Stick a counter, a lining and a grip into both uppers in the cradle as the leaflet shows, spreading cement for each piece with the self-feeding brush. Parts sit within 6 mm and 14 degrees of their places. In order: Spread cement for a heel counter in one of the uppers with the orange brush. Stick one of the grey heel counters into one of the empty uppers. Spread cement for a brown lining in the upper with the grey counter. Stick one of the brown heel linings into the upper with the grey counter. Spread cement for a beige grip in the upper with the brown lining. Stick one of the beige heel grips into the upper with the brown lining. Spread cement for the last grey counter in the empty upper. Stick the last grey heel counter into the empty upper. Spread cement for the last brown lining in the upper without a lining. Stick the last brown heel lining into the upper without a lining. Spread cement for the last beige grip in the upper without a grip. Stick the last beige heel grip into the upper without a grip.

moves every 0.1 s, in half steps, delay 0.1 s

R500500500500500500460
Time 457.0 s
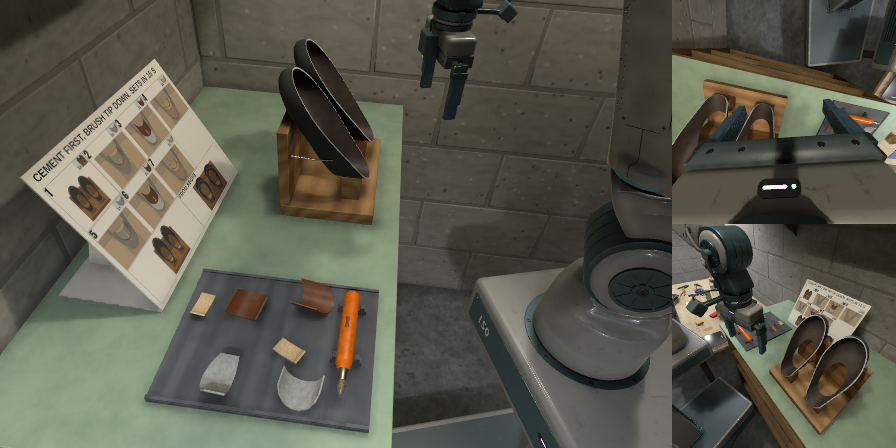C542 R546594440499600500518500402110e568502362

R491512478494516501460
R472532442486538500460
R460546421478554498480
R456550416476558497500
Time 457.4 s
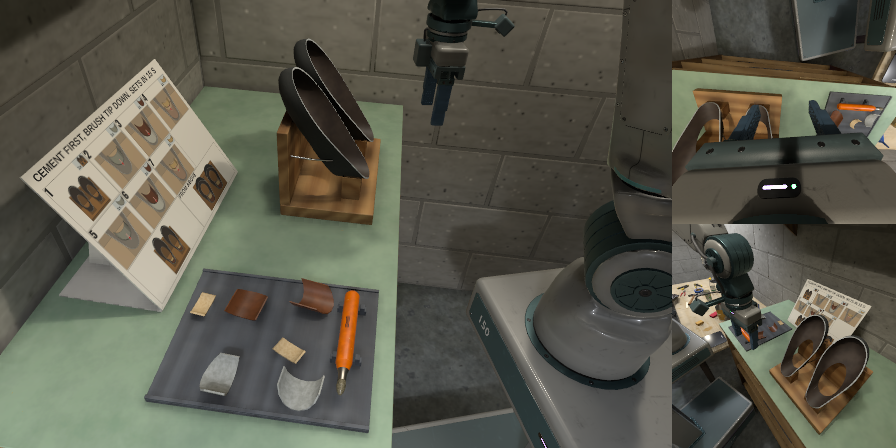C542 R542598432499600493500493400060e567502361

R459550415475558494500
R460548413476558492500
R459548415476558490500
R458548417474558488500
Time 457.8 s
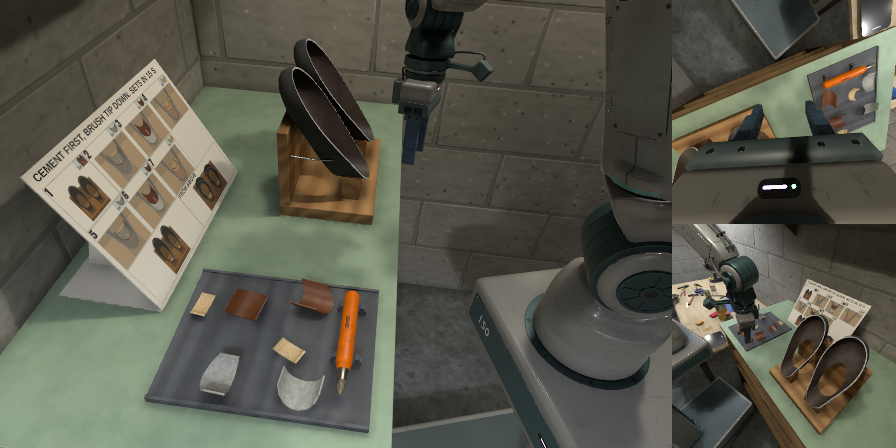C542 R533609414497597477457478412060e562503360

R459548418474556486500
R461548416475554484500
R459548415475554480500
R458548417473554479500
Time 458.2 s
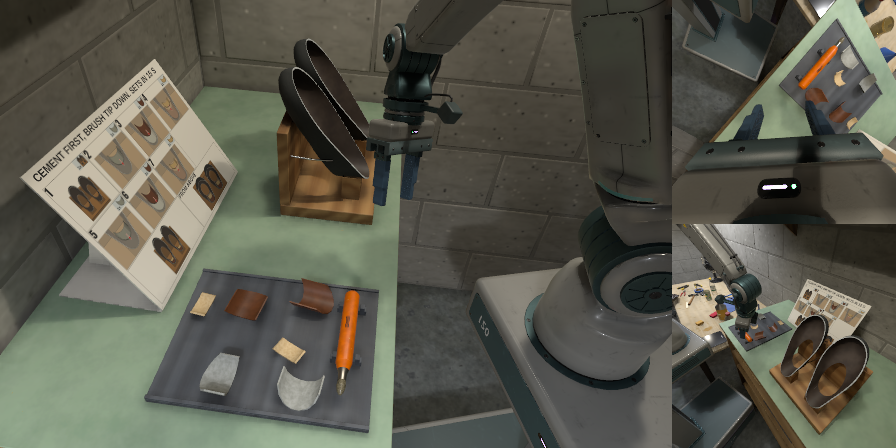C542 R524619396495592460424471442060e553507359

R459548418474552477500e438532489
R459546418474550474500
R459546415473550471500
R459546418473548471500
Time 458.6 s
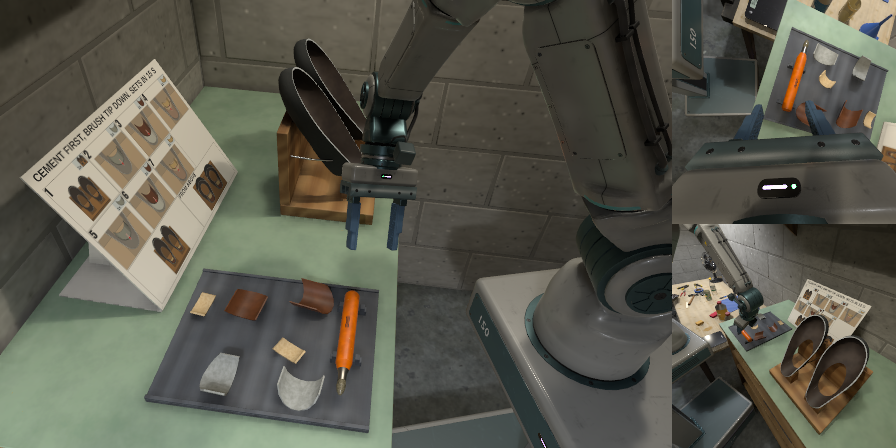C542 R514631376493582443403483486060e537515356

R465540431477540473500
R474530448482530479500
R484518466489520488500
R491510480494510494500
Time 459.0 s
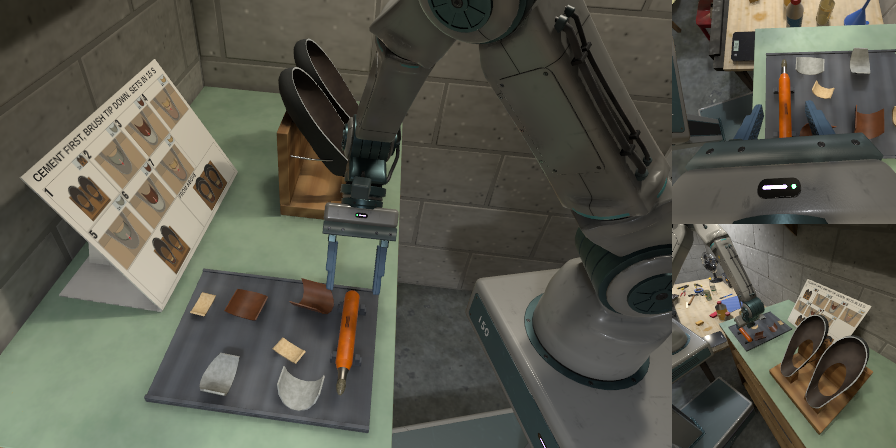C542 R508637364492575434401498511060e528522355

R495504492498504496500
R497502498
R500500500
hold
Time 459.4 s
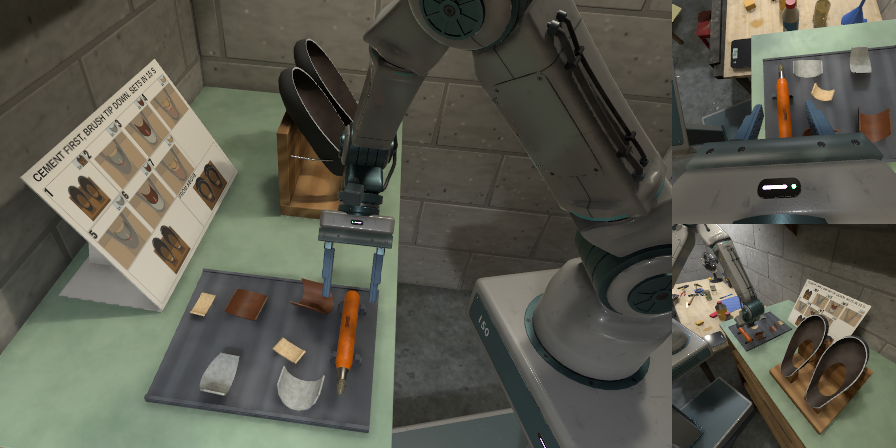C542 R508638363492574434401500513060e527522355

hold
R500506500500500500486
R503536499
R505566496
R503574495
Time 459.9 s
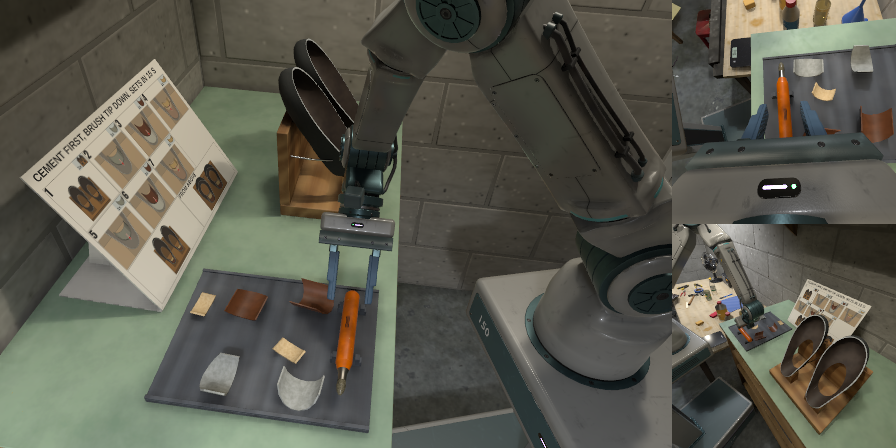C542 R508643362492574434401500513046e523527357

R503566499e455552515
R503550499
R500536500
R500520500
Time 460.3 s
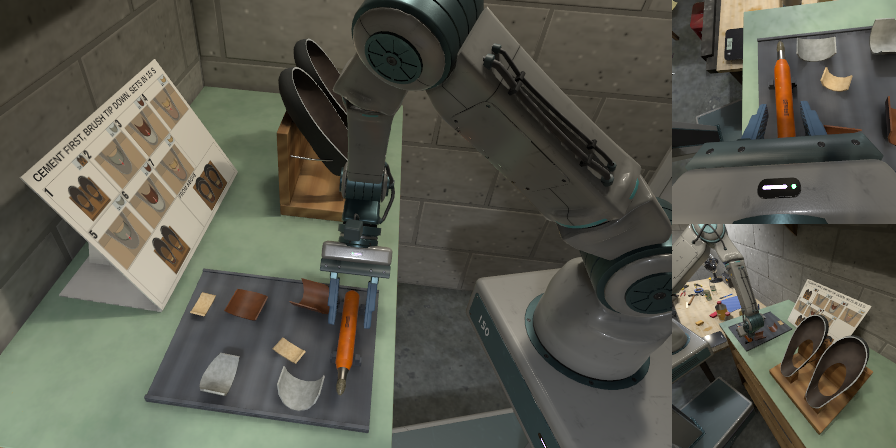C542 R508655362492574434401500512046e516535359

R500510500
hold
hold
R502500501
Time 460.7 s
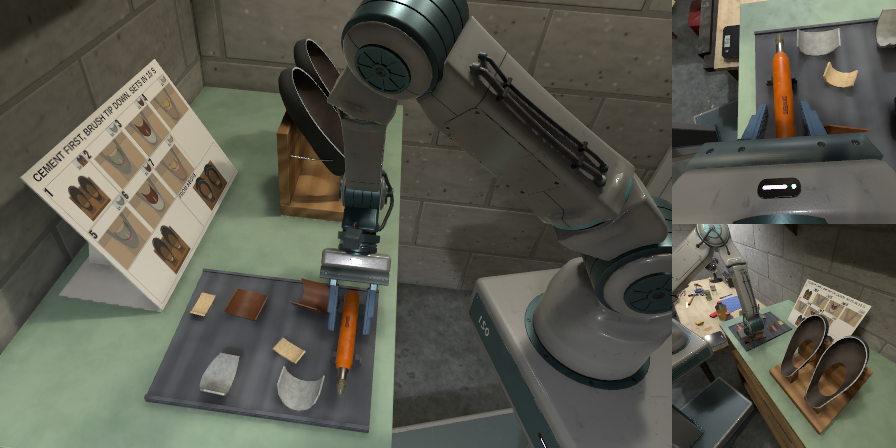C542 R508658362492574434401500513046e515537360

hold
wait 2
R500500500500500500460
R500500500500500500460
R500500500500500500474
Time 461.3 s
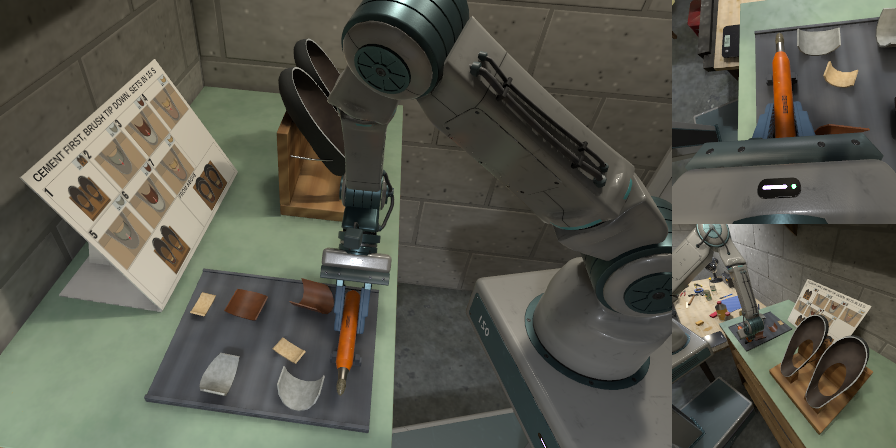C542 R508658362492574434401500513025e515537360

hold
R501476503
R501436510
R502412530512500500500
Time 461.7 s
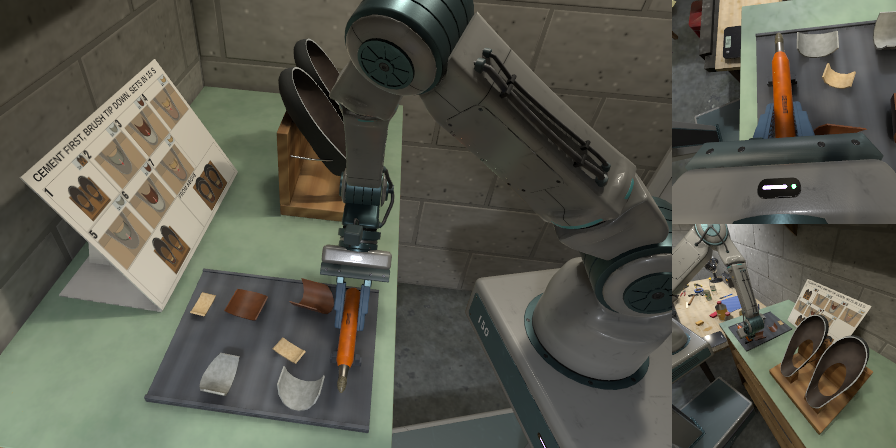C542 R508655363492574434401500513025e516536360

R507418556530502498500
R510428577543504496500
R511434587548504495500
R513436593548502495500e563450452
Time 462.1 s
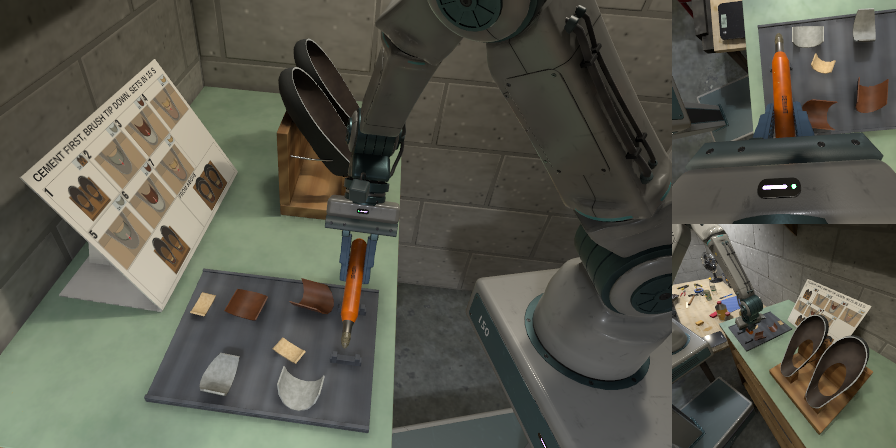C542 R510638375492588453401498515025e530520353

R511436595547502497500e558460456
R511438595549504498500e553468460
R514440598549504498500
R513444603549504498500
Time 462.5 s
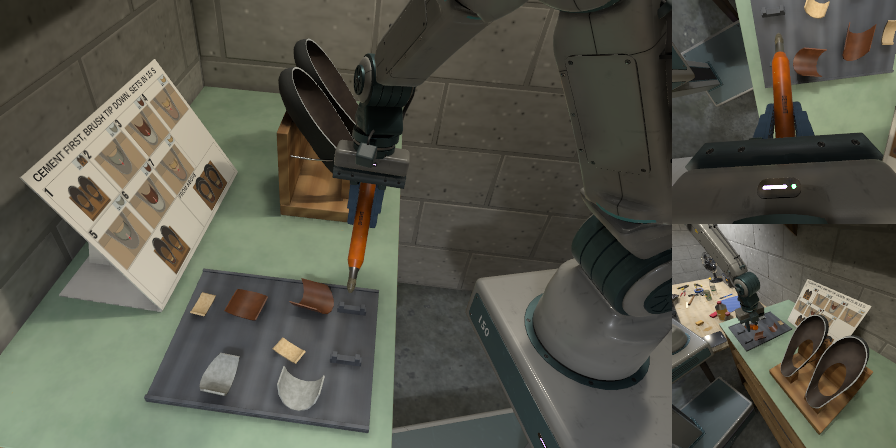C542 R513624395493599486401495516025e543510344

R512446605550504496500
R513450607550504496500
R514454610552504497500
R516458614550504499500
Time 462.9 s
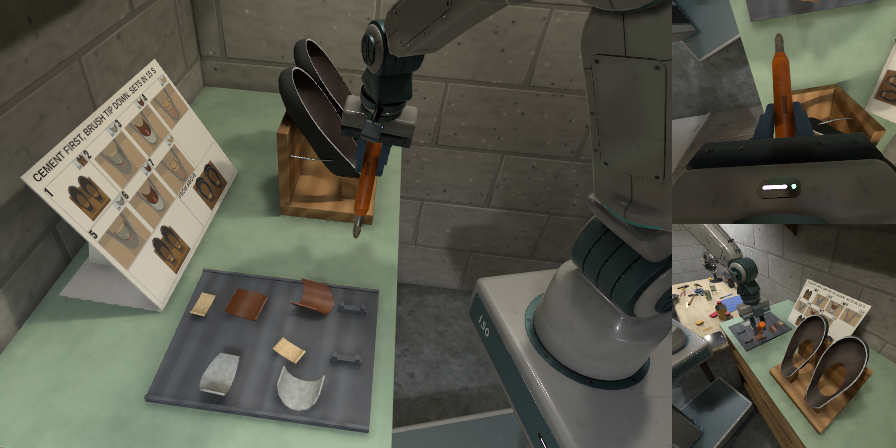C542 R517613420495597525402491517025e547509337

R516462614550502499500
R518466615550502499500
R518470615550504499500
R514476601543504499500
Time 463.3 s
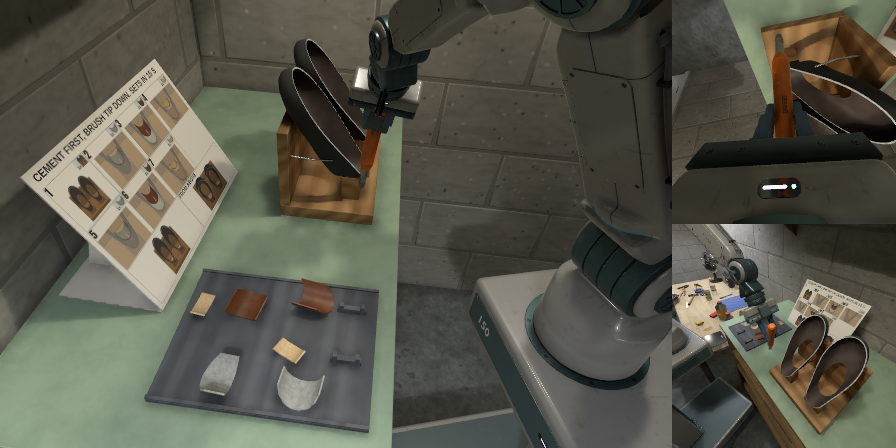C542 R520605444497582557402485515025e540513337

R510482575533502500500
R508488548522500499500
R505492527513500499500
R501498513507500500500
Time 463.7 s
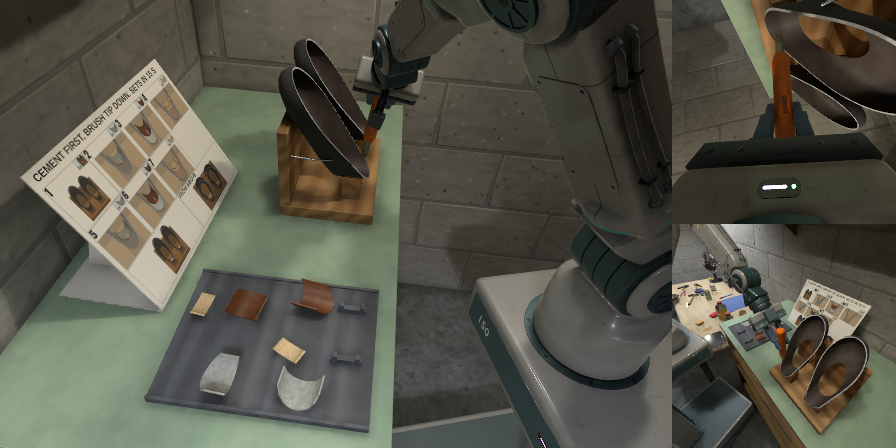C542 R522603456498571571402483514025e535516341

R499500506
hold
hold
hold
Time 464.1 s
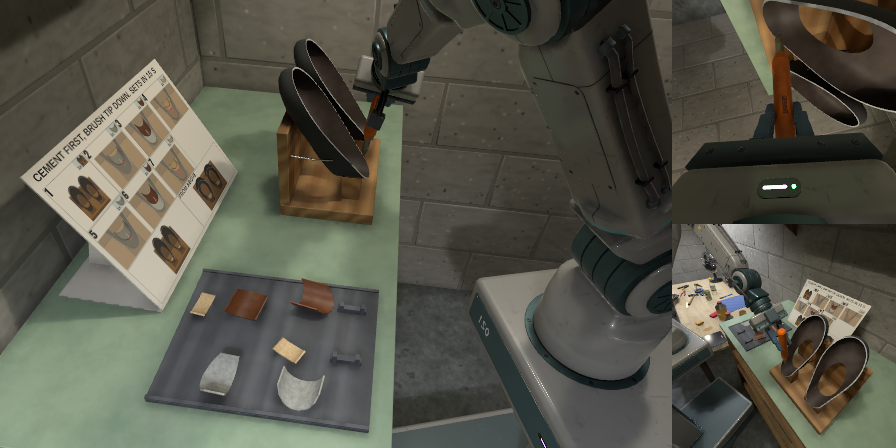C542 R522603457497570572402483513025e535516341

hold
R486520515
R472538530
R466546535
R473540528
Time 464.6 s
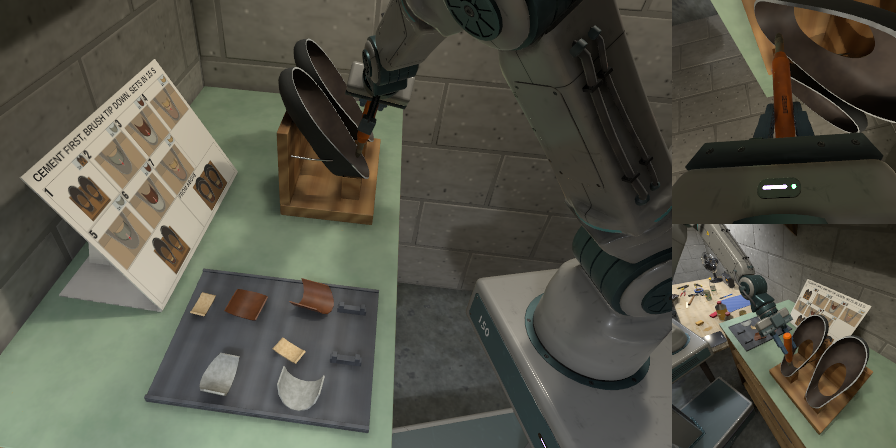C542 R518608461498570572402483514025e531518345

R484530518
R493518515
R506510506
R517502499
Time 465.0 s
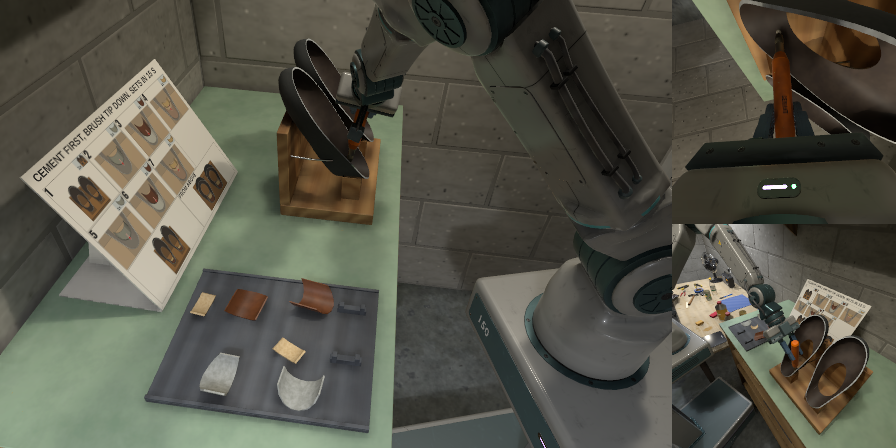C542 R515613465497570572402483513025e527522352

R524500496
R525500497
R523500498
R521500497
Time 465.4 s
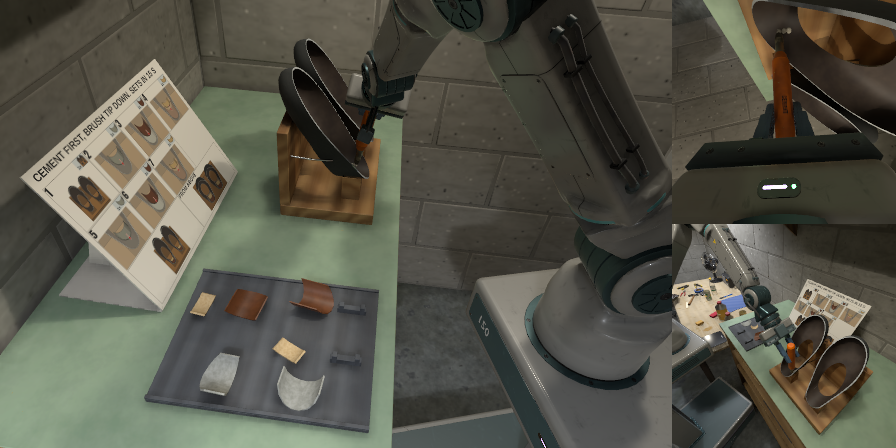C542 R520613464497570572402482513025e531519354

R514504492
R509508486
R506510483
R503508483
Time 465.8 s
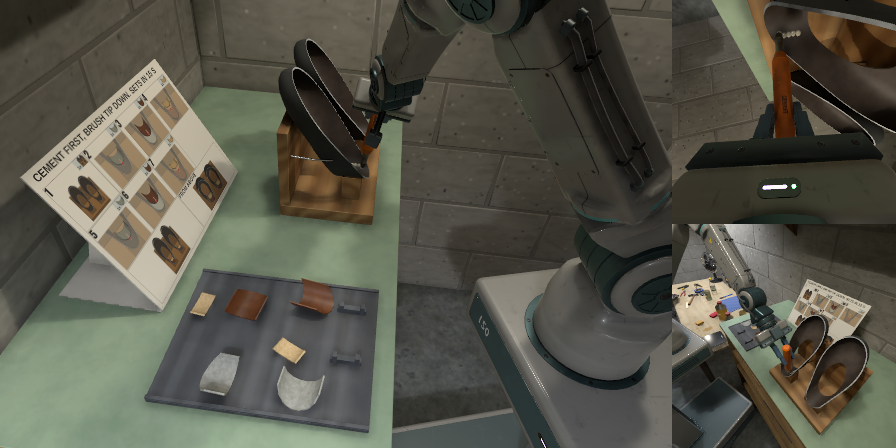C542 R522615462497570572402482513025e532518353

R492506490
R479502499
R472500504
R472500504
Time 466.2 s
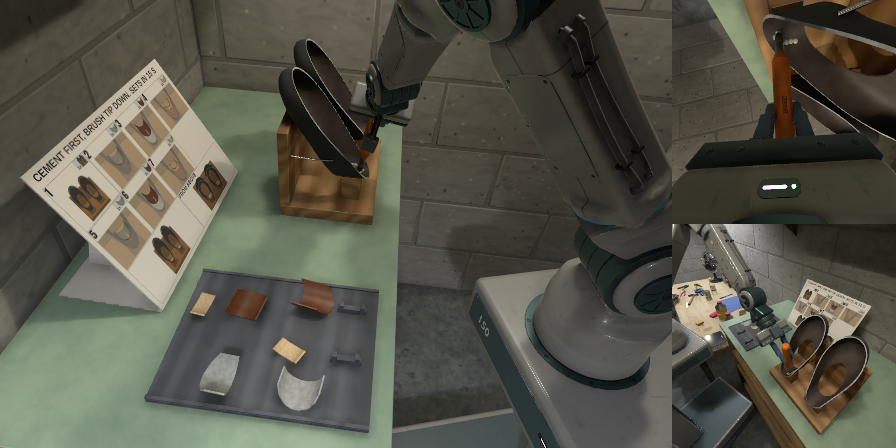C542 R520616461497570571402483513025e531519351

R472500504
R475500503
R482500496
R492502486
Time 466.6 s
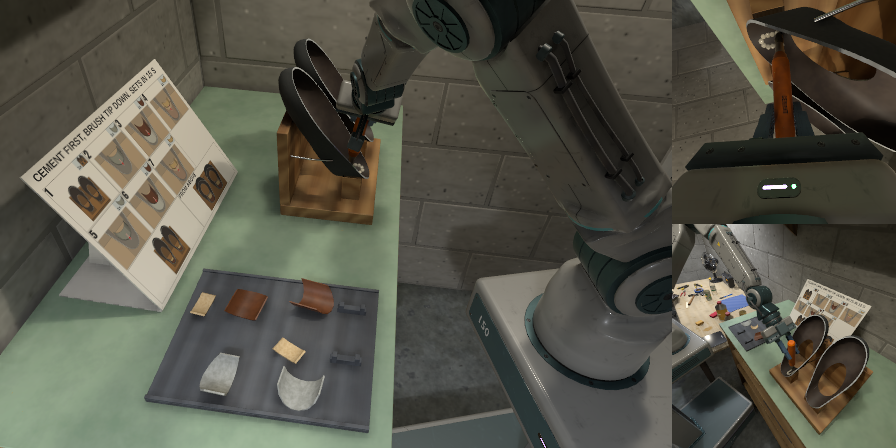C542 R514616461497570572402483513025e527523350

R498500480
R501500479
R510498488
R521500492
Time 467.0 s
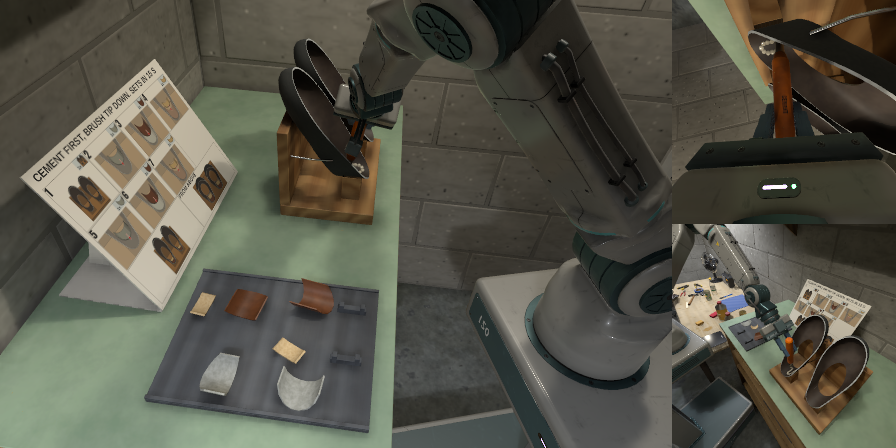C542 R514615457497569572403482513025e526523346

R528502494
R528502496
R527502495
R525502494
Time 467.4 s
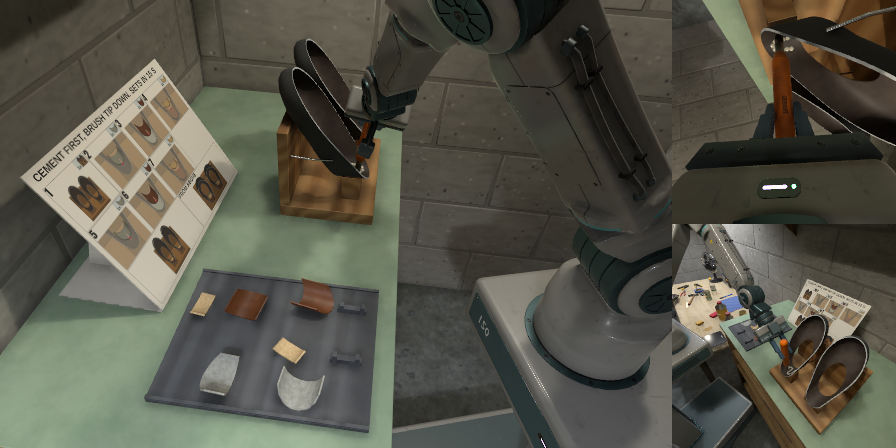C542 R520615456497569572403482513025e530520347

R514498490
R501494484
R492492483
R488490485
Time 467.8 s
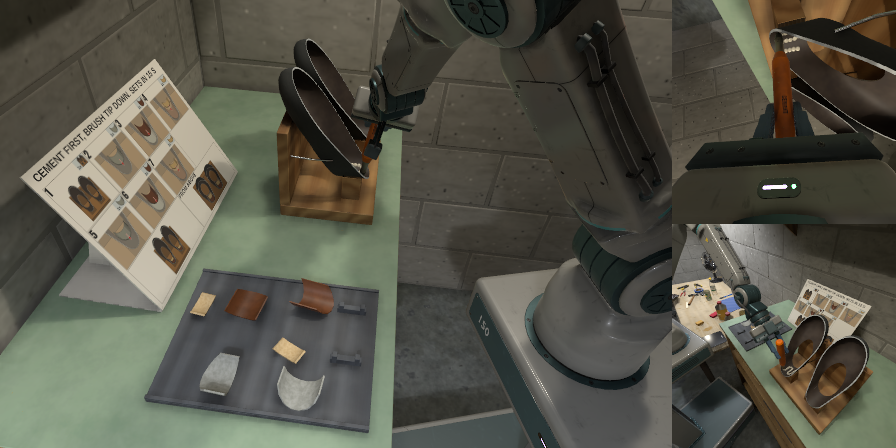C542 R521614454497569572402483513025e531518344

R485494490
R479498496
R477500502
R475502503
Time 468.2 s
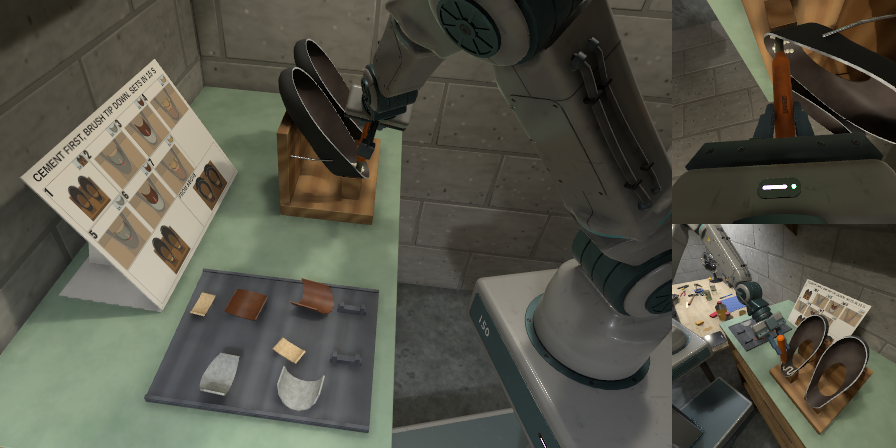C542 R518613453498569572402483514025e529520341

R477500502
R478500501
R486498500
R496496502
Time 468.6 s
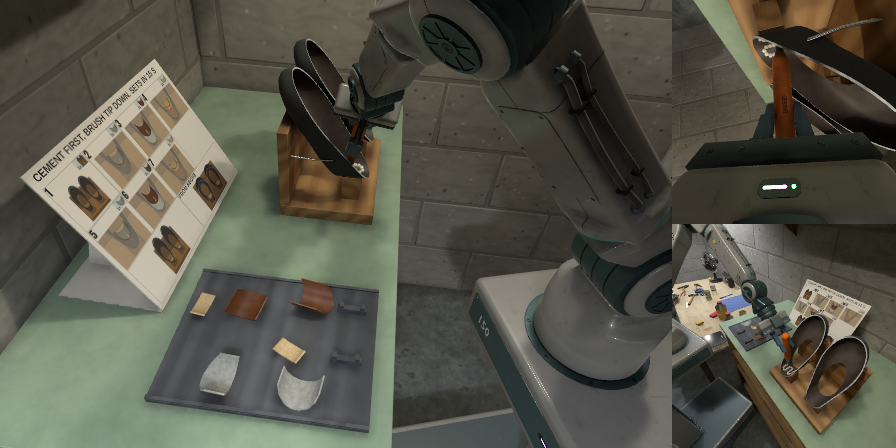C542 R514613454498569572402483513025e526523340

R506488506
R511480512
R510484511
hold
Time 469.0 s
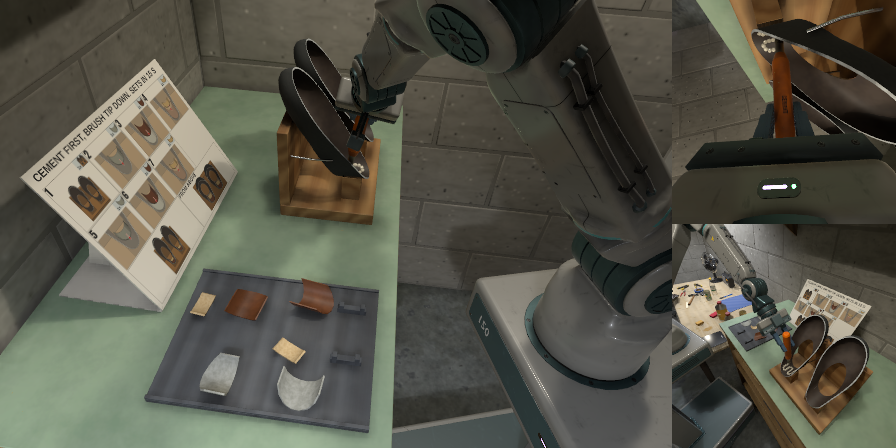C542 R515611455497570571402483513025e528521341

hold
hold
R531468489
R554444470496500500500
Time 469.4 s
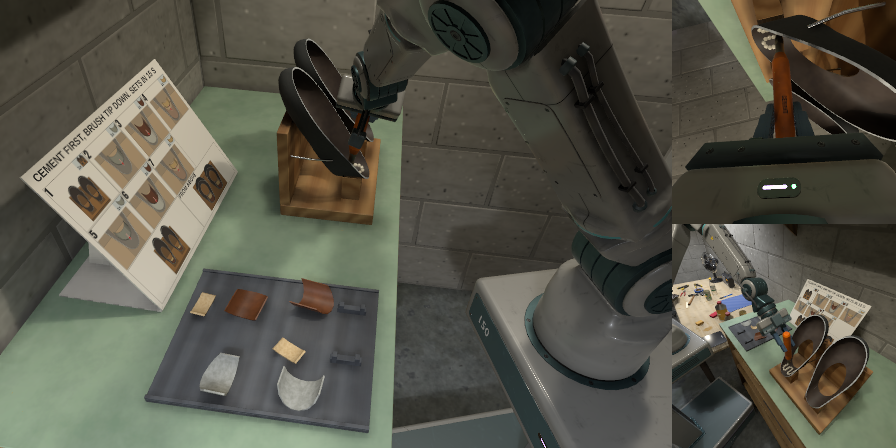C542 R517608455498570572402483513025e530519340

R538464432476498501500
R502504402455498500500
R478528389449498499500e535482475
R474532384449496499500e527486486
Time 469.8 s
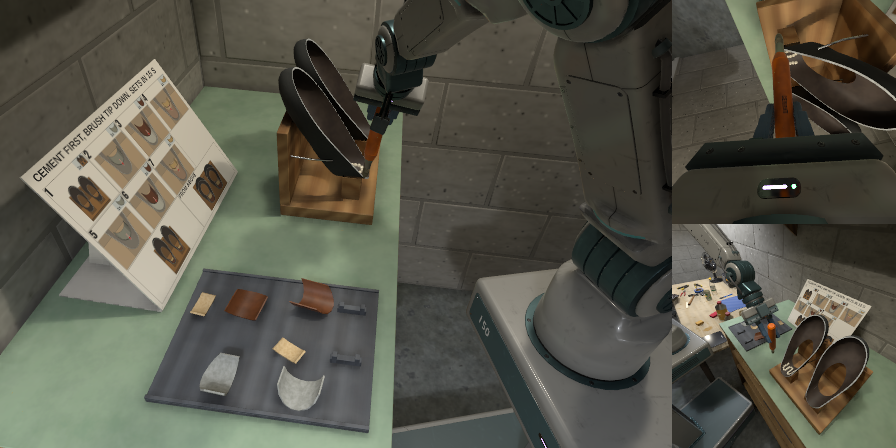C542 R521605440496583555402486515025e541512334

R475538385450496501500e526484500
R476544388451496502500
R478552389450496501500
R480556388447496502500
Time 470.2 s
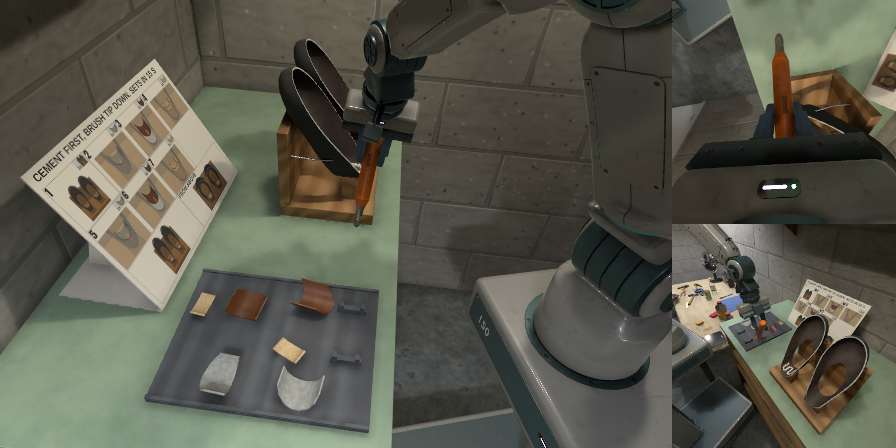C542 R516614416495597523402491516025e546509333

R483560392445496501500
R483562395444496503500
R484564398446496504500e453526541
R486566399446496504500
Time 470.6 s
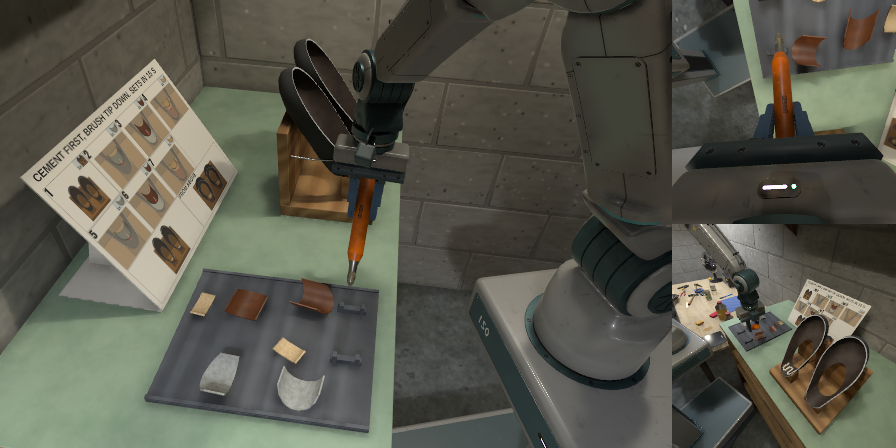C542 R512626393493599484401496516025e544510341

R487566400447496505500
R488566403448498503500
R490568406447498505500
R489570415450498504500
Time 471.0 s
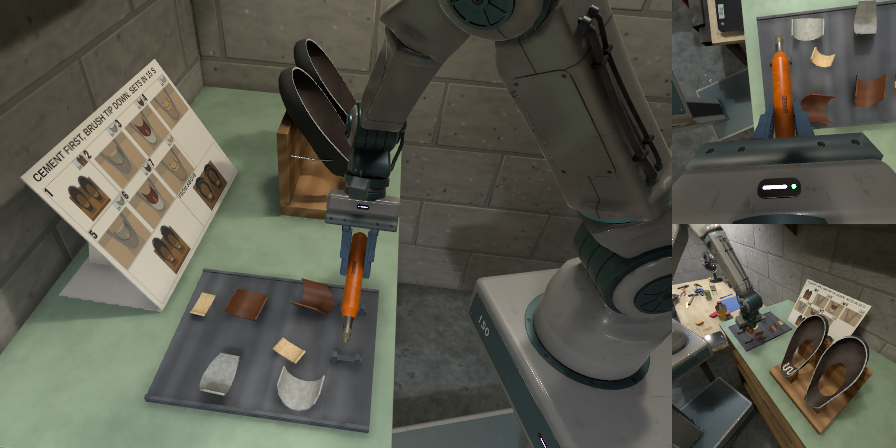C542 R510640373492586449401499514025e531518350

R493570444467498503500e432576540
R496566469e447564521
R500552486
R500536496
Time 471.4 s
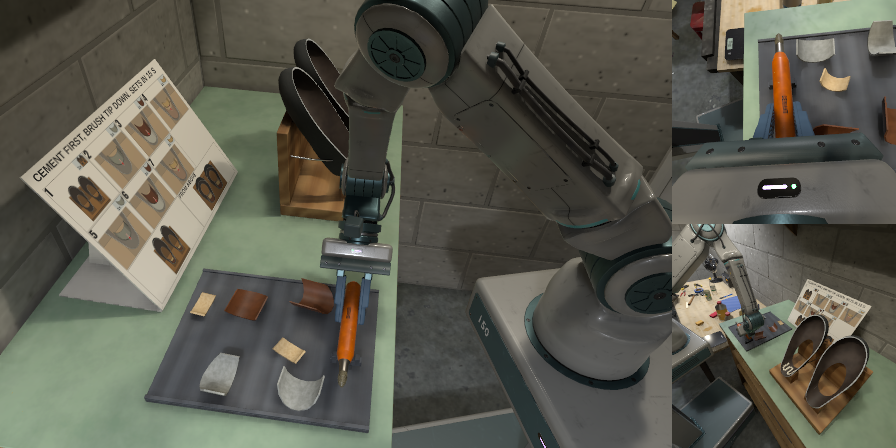C542 R508654362492575434401500512025e518533358

R502522501
R500512500
R500504500
R500502500500500500500
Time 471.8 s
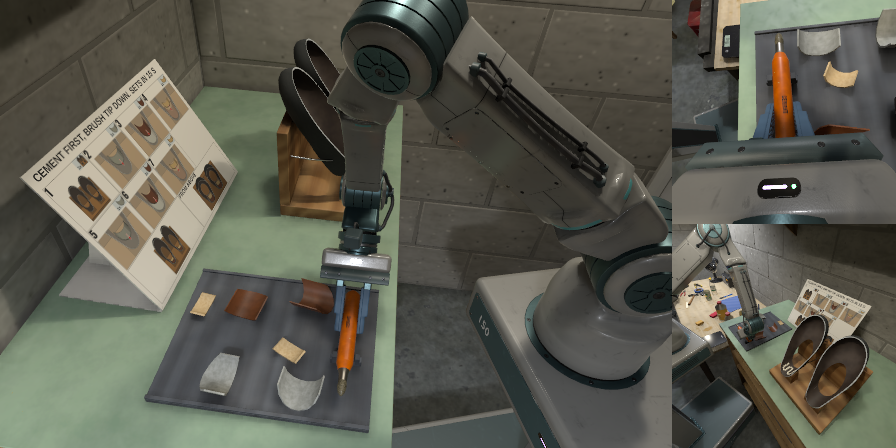C542 R508658362492574434401500513025e515537360

hold
hold
R500502500500500500539
hold
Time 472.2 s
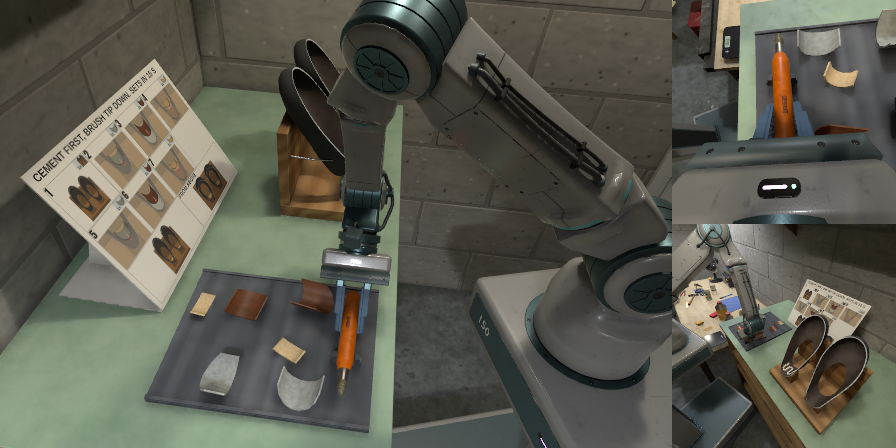C542 R508658362491574433401500513027e514538360

hold
hold
R498476496
R494434491502500501500
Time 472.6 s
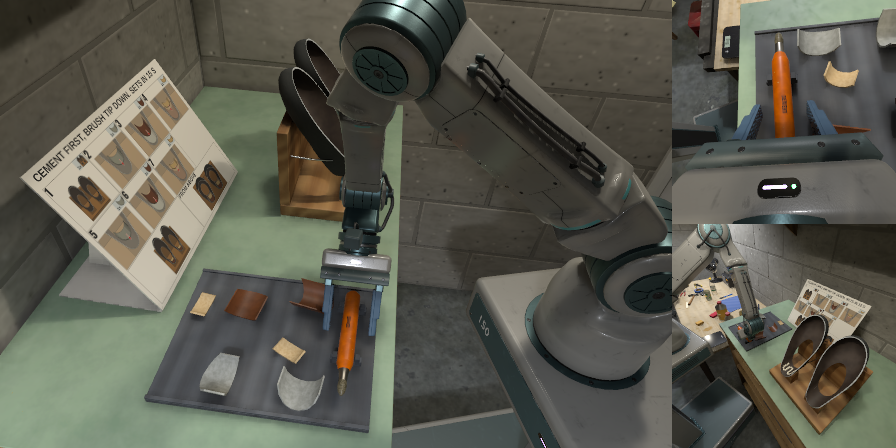C542 R508658362492574433401500513064e514538360

R489422484511486509500
R484446473526464523500
R475472465536448532500
R470484458540440534500
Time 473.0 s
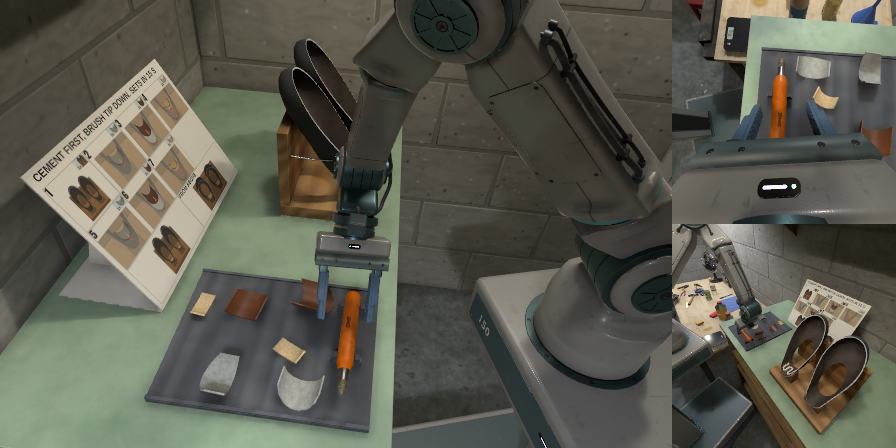C542 R505645358493581442401488495064e525524352

R468492454539436532500
R465498450538436526500e539476430
R466502453537434521500
R471504456537432516500
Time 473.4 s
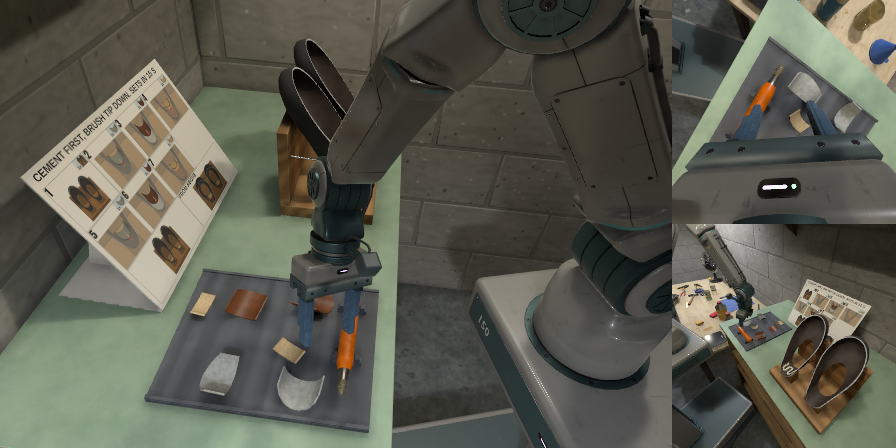C542 R498644346497595468423477440064e536516334

R471506460536432513500
R469508459537432509500
R472510461532438506500
R480508471522454502500
